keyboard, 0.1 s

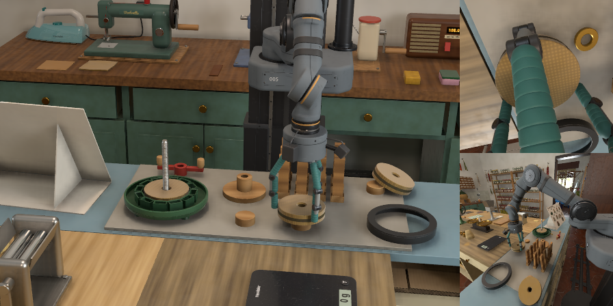R 176 835 1614, 0 100 0, -39 0 92, 111. Camera 894, 0 40 92, 100 -1 0

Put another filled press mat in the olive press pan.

> a13 r16 w3 x12
